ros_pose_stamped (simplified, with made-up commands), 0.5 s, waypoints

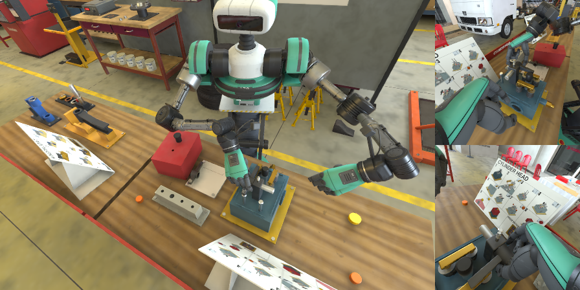R 518 51 995, -4 33 -94, 99 16 1, 30, tips 15 16 125, 15 77 125, 6 43 74, -10 40 66, -22 39 59. L 504 271 1040, -47 -27 -84, -51 86 1, 14, tips 15 -26 124, 15 -68 126, 6 -43 74, -10 -40 66, -22 -39 60. Base. Camera 938 73 1647, -66 -19 -73, -17 98 -10
right_pose: {position: {x: 0.5180, y: 0.0515, z: 0.9952}, orientation: {x: -0.636, y: -0.753, z: -0.114, w: 0.126}}
right_gripper: {position: 0.0298}
right_thumb: {thumb_x: 0.0149, thumb_y: 0.0156, thumb_z: 0.1247}
right_index: {index_x: 0.0152, index_y: 0.0774, index_z: 0.1255}
right_middle: {middle_x: 0.0061, middle_y: 0.0434, middle_z: 0.0741}
right_ring: {ring_x: -0.0101, ring_y: 0.0399, ring_z: 0.0661}
right_little: {little_x: -0.0216, little_y: 0.0393, little_z: 0.0592}
left_pose: {position: {x: 0.5041, y: 0.2715, z: 1.0403}, orientation: {x: 0.254, y: -0.924, z: 0.073, w: 0.276}}
left_gripper: {position: 0.0141}
left_thumb: {thumb_x: 0.0151, thumb_y: -0.0264, thumb_z: 0.1241}
left_index: {index_x: 0.0150, index_y: -0.0677, index_z: 0.1255}
left_middle: {middle_x: 0.0061, middle_y: -0.0433, middle_z: 0.0738}
left_ring: {ring_x: -0.0100, ring_y: -0.0402, ring_z: 0.0662}
left_little: {little_x: -0.0216, little_y: -0.0388, little_z: 0.0599}
base: {forward: 0.0000, left: 0.0000, turn_left: 0.000}

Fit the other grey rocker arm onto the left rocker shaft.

right_pose: {position: {x: 0.5048, y: 0.0032, z: 1.0369}, orientation: {x: -0.628, y: -0.756, z: -0.118, w: 0.137}}
right_gripper: {position: 0.0283}
right_thumb: {thumb_x: 0.0150, thumb_y: 0.0168, thumb_z: 0.1242}
right_index: {index_x: 0.0146, index_y: 0.0778, index_z: 0.1255}
right_middle: {middle_x: 0.0061, middle_y: 0.0437, middle_z: 0.0735}
right_ring: {ring_x: -0.0102, ring_y: 0.0399, ring_z: 0.0663}
right_little: {little_x: -0.0215, little_y: 0.0386, little_z: 0.0594}
left_pose: {position: {x: 0.4644, y: 0.1879, z: 1.0363}, orientation: {x: 0.281, y: -0.924, z: 0.071, w: 0.252}}
left_gripper: {position: 0.0472}
left_thumb: {thumb_x: 0.0150, thumb_y: -0.0043, thumb_z: 0.1242}
left_index: {index_x: 0.0151, index_y: -0.0895, index_z: 0.1256}
left_middle: {middle_x: 0.0060, middle_y: -0.0434, middle_z: 0.0740}
left_ring: {ring_x: -0.0101, ring_y: -0.0403, ring_z: 0.0656}
left_little: {little_x: -0.0213, little_y: -0.0388, little_z: 0.0600}
base: {forward: 0.0001, left: 0.0000, turn_left: 0.000}
